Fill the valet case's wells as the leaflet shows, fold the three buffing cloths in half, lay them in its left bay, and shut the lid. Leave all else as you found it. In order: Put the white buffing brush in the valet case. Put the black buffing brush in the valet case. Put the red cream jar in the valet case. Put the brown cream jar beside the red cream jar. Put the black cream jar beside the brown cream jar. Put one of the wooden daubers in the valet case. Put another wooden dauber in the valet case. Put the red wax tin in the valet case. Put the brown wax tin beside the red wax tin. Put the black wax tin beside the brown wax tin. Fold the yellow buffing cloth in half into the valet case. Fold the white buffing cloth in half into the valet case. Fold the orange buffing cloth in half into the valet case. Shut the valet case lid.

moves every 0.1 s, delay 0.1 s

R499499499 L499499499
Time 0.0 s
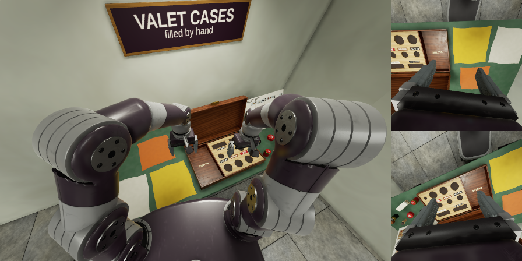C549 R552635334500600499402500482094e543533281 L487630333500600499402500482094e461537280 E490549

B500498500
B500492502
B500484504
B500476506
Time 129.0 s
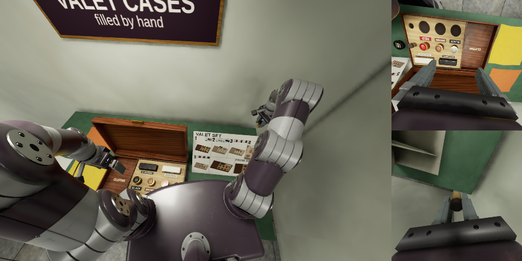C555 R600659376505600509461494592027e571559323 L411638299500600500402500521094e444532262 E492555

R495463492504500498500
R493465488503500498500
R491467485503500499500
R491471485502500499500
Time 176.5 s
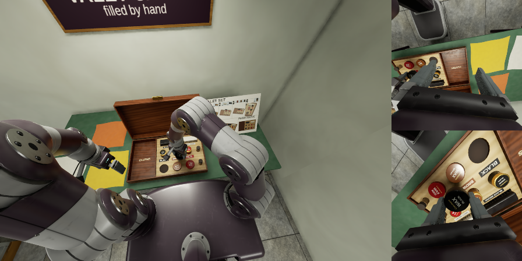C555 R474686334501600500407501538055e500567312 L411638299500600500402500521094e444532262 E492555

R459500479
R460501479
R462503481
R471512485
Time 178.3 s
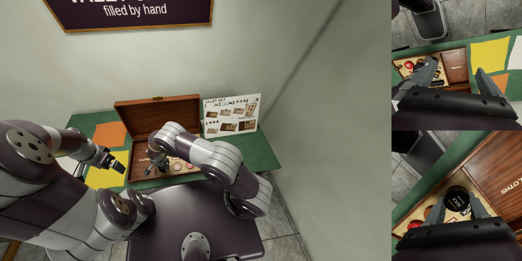C555 R450702322500600500407500538055e482585304 L411638299500600500402500521094e445532262 E492555

R501504500
R501504500
R501504500
R501504500
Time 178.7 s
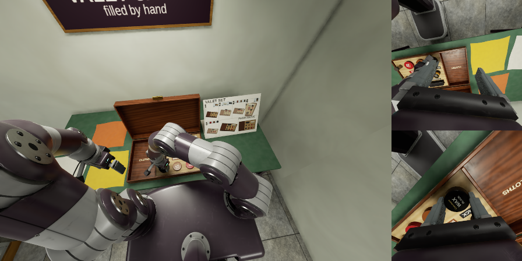C555 R450704322500600500407500538055e482586304 L411638299500600500402500521094e445532262 E492555

R501504499
R501503499
R501503500
R501504500
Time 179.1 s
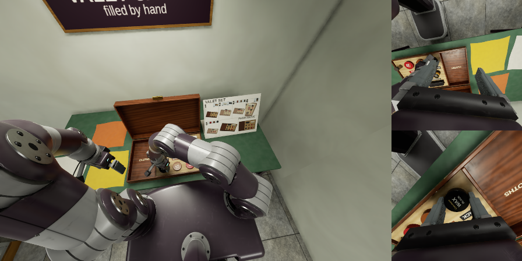C555 R450706322500600500407500538055e481588305 L411638299500600500402500521094e445532262 E492555

R501499499
hold
hold
R501499500
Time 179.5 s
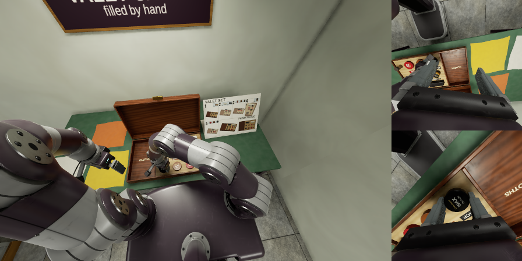C555 R450706322500600500407500538055e481588305 L411638299500600500402500521094e445532262 E492555

hold
hold
R501499500500500500511
hold
hold
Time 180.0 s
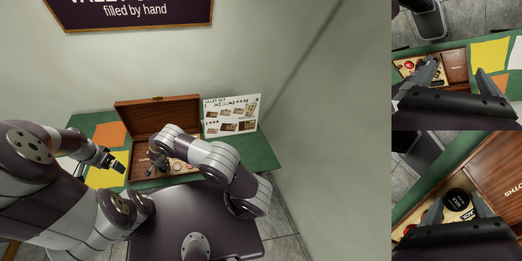C555 R450706322500600500407500538066e481588305 L411638299500600500402500521094e445532262 E492555

R501494499
R501488499
R501480499
R501474499
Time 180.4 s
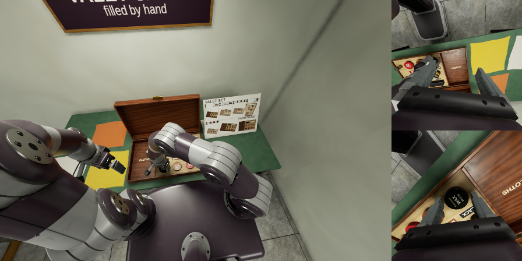C555 R450703322500600500407500538066e482586304 L411638299500600500402500521094e445532262 E492555

R504468501
R508465502
R516469505500501500500
R525476508500503500497
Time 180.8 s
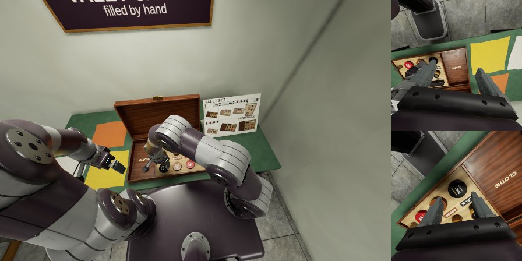C555 R452690323499600500407499538066e486576303 L411638299500600500402500521094e445532262 E492555

R533484512500503500500 L505501502500501500500
R539490515500504499500 L510504506500502500494
R542493516500504499500 L517508511500504500500e496500508
R543493516500504499496 L522511515500505500489e496500511
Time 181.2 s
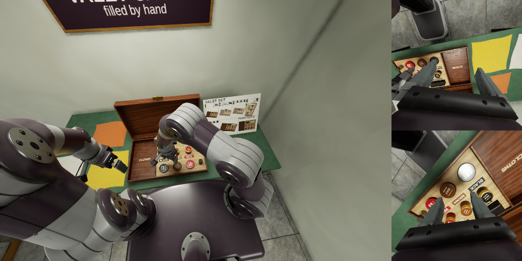C555 R466683328499600500410499543063e494567305 L413640301500600500403500523088e444532263 E492555

R543494516500504499500 L529515519501506500500e496502515
R543494517500504499500 L534518522501507500494e498505520
R543493516500504499500 L537519524500508500500e499507525
R543493516501504499497 L538519525501509500494e502509528
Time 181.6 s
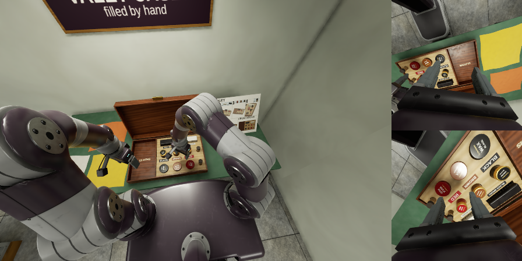C555 R483681335499600500412499548059e504562310 L425647309499600499405500532075e443534270 E492555

R543494517501504499500 L538519526501509499500e505510530
R544494516500504499500 L538520525501509499493e507512532
R543493516500504499500 L537520525501508499500e511513532
R543493516500504499496 L537519524501508499494e513514531
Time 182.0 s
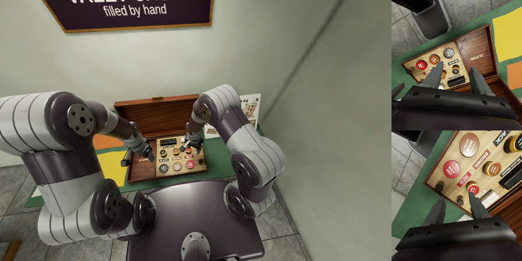C555 R498679341499600500415499552056e515559314 L438654318499600499409499543062e445538283 E492555

R543493515500504499500 L537519524501509499500e516516531
R543493515500504499500 L537519524501509499496e518517530
R538494514501503499500 L534517522501507499500
R532495512501503499500 L528515518501506499500
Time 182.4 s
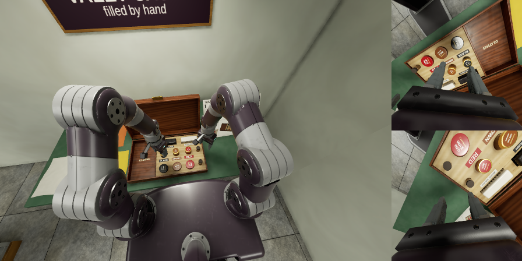C555 R517675348499600500418499557052e526556316 L455664330499600499416499554052e451544296 E492555

R524496509 L521511513501505499500
R518496506500502499497 L515508509501504499500
R510497503500501499497 L508504505
L503501501500501499497
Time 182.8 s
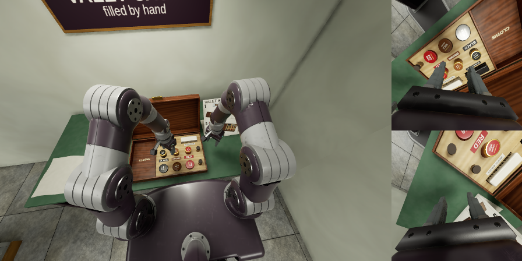C555 R526674351499600500420499560049e533555318 L462668335499600500420499559052e457549302 E492555

hold
hold
hold
hold
hold
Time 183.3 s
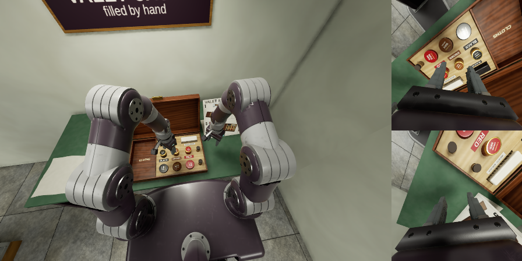C555 R527674352500600500420500560049e533555318 L463669335500600500420500560049e457550303 E492555

hold
hold
R499499499 L499499499
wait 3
B500501502
B502505508
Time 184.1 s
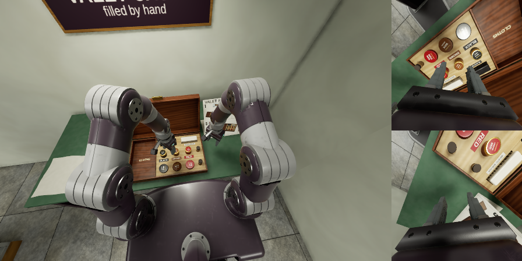C555 R527674352500600500420500560049e533555318 L463669335500600500420500560049e457549303 E492555

B504512519
B506519531
B507526543
B509532552
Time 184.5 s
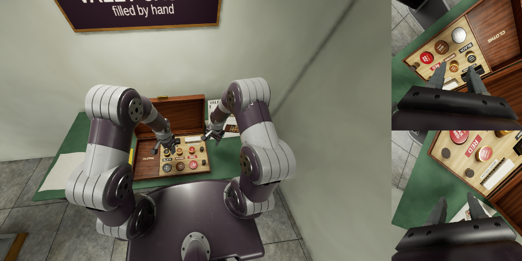C555 R526674352499600500420499560049e531555318 L462668336500600500420500560049e455550303 E492555

B510537561
B511542568
B512545574
B512548578
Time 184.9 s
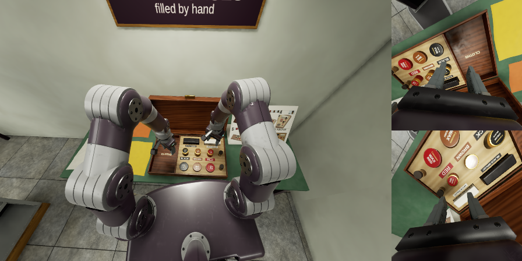C555 R526674352500600500420500560049e532555317 L463669335500600500420500560049e456550303 E492555

B512549581
B512550581
B512548579
B512546576
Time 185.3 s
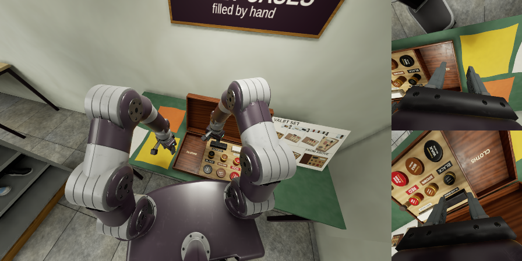C555 R527674352500600500420500560049e533555317 L463669335500600500420500560049e457549302 E492555

B511543571
B511540565
B509535557
B508529547
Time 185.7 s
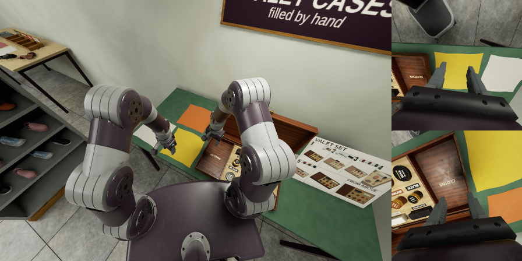C555 R527674352500600500420500560049e534555317 L463669335500600500420500560049e458549302 E492555

B506522537
B505515526
B503508514
hold
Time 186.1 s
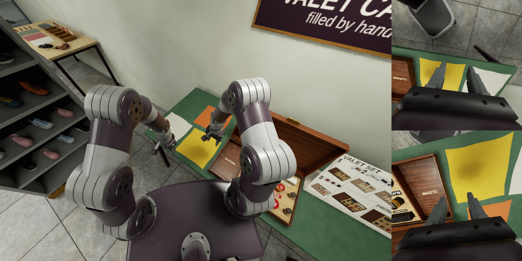C555 R527674352500600500420500560049e535555318 L464669335501600500420500560049e458549303 E492555

hold
hold
hold
hold
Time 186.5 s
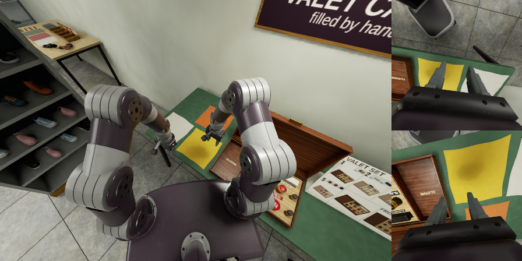C555 R526674352500600500420500560049e533555318 L463668335500600500420500560049e457549303 E492555

R499503504 L503504501
R499507510 L509509503
R499512516 L515514505
R499515522 L519518507
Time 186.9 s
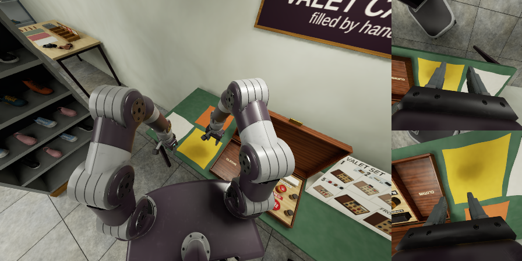C555 R527675354500600500420500560049e533557320 L465670336500600500420500560049e459551305 E492555

R499520528 L524524508
R498523533 L528529510
R497525536 L530531511
R497525536501501500500 L531531511
